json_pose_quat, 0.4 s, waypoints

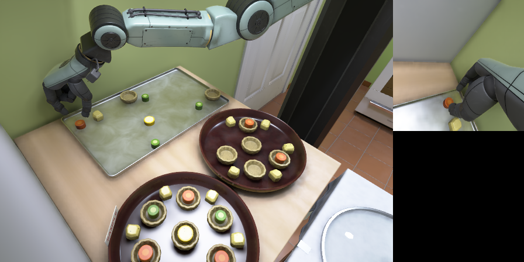R 817 -390 66, 2 -2 -100, 66 -75 3, 20, tips 19 29 149, 20 84 150, 8 53 89, -13 49 80. Base. Camera 969 167 511, -54 -44 -71, -68 73 7
{"arm": {"position": [0.817, -0.390, 0.066], "rotation": [0.013, 0.935, 0.354, 0.006], "gripper": 0.020, "thumb": [0.019, 0.029, 0.149], "index": [0.020, 0.084, 0.150], "middle": [0.008, 0.053, 0.089], "ring": [-0.013, 0.049, 0.080]}, "base": [0.000, 0.000, 0.000]}

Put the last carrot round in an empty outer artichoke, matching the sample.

{"arm": {"position": [0.815, -0.390, 0.037], "index": [0.019, 0.084, 0.150]}}
